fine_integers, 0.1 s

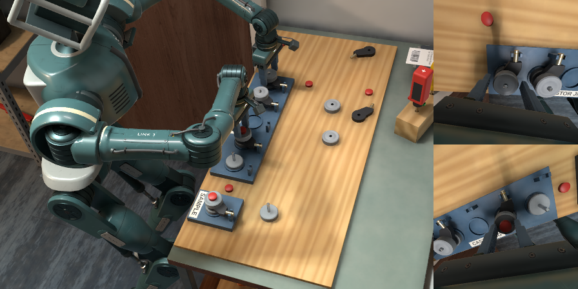R 405 66 93, 1 1 -100, -43 -90 -1, 37. L 477 309 76, -1 1 -100, -44 -90 0, 63. Base. Camera 598 -1097 1390, -15 64 -75, 99 9 -12
40502,6556,9264,-30570,6942,-96,3652,47689,30880,7627,-30557,7020,135,6277,0,0,0

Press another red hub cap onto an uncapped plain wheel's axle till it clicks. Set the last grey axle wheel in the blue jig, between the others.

40599,6528,9364,-30570,6950,-92,3652,47689,30880,7727,-30569,6971,135,6277,6,-7,-2
